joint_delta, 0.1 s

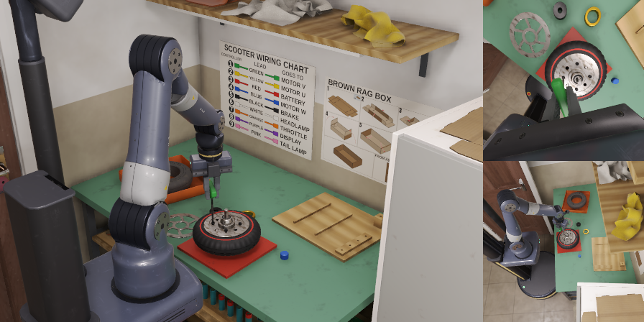R joints -21 23 107 0 49 -38, 390 130 189, 0 0 -100, 86 -50 0, 15. Torso joints 552. Base. Camera -595 -1011 1060, 62 64 -45, 72 -70 -1

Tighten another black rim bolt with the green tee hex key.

R500502497497501208485 B500500500
